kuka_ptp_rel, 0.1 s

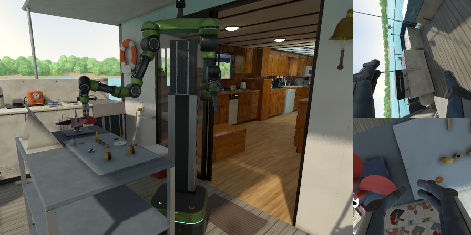R joints 41 19 88 -42 -105 -98, 402 -596 175, -1 -1 -100, 71 70 -1, 20, tips 0 -19 145, 12 18 146, -12 18 146. L joints 12 -14 140 0 -98 0, 496 313 331, 91 20 -37, -36 -8 -93, 126, tips 0 75 145, 12 -74 147, -12 -74 147. Torso joints 798. Base. Camera 1697 360 456, -96 -22 -20, -23 97 0

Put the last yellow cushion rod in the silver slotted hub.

R: PTP_REL {A1 -2.72, A2 -1.30, A3 0.35, A4 0.21, A5 1.70, A6 -0.26}
